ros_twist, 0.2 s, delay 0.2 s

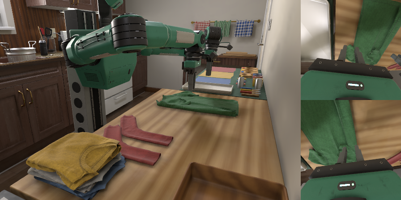R 545 -45 110, 1 -4 -100, 0 -100 4, 26. L 573 192 131, -1 -15 -99, 1 -99 15, 26. Base. Camera 778 -946 352, -42 85 -32, 90 44 -1

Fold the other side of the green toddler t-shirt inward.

right_twist: {linear: {x: -0.088, y: 0.060, z: 0.000}, angular: {x: 0.08, y: 0.01, z: 0.00}}
right_gripper: {position: 0.026}
left_twist: {linear: {x: 0.144, y: 0.027, z: 0.023}, angular: {x: 0.23, y: 0.01, z: 0.00}}
left_gripper: {position: 0.026}
cmd_vel: {linear: {x: 0.000, y: 0.000}, angular: {z: 0.00}}
